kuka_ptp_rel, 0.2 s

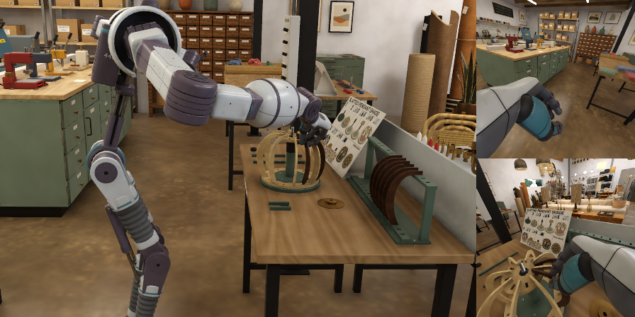R joints 28 78 -26 115 96 -36 20, 580 -321 1013, -8 58 -81, 99 17 2, 0, tips 22 45 154, 30 66 154, 6 65 153. L joints 95 107 -100 130 28 -91 162, 403 721 1061, 52 33 -79, 47 -88 -5, 14, tips 22 -41 153, 34 -75 155, 9 -75 154. Torso joints 531. Base. Camera -136 -1840 1437, 28 92 -29, 96 -28 2

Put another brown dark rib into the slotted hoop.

R: PTP_REL {A1 -0.08, A2 -0.06, A3 -0.05, A4 -0.04, A5 -0.07, A6 0.08, A7 -0.07}
R: GRIP(0.0)
L: GRIP(13.4)
